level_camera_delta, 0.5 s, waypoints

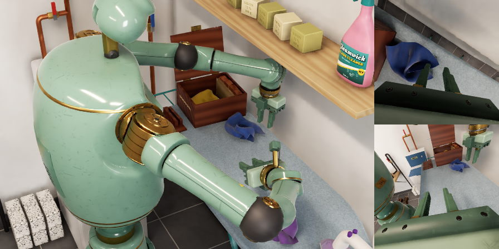R 170 998 1206, -37 37 85, 92 1 39, 32. L 261 1071 1525, -2 100 5, 71 5 -71, 33. Base. Camera 2016, -1 58 82, 100 1 0

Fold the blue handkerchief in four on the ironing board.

R500500500 L497512491518552509497 B500500500
